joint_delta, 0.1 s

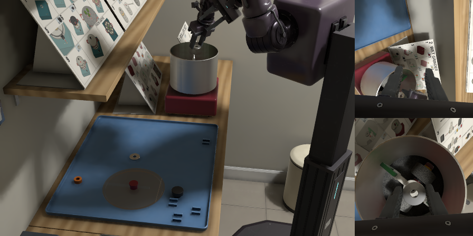R joints 118 8 -120 93 -64 5 3, 559 -25 300, 36 -6 -93, -18 -98 0, 39. L joints 161 13 -109 137 -79 19 125, 395 117 472, 65 32 -69, 69 12 71, 37. Torso joints 894. Base. Camera -566 1327 1008, 57 -63 -52, -74 -68 1

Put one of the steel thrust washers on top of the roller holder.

R483484489483523487488490 L501500502500500501501500 B500500500
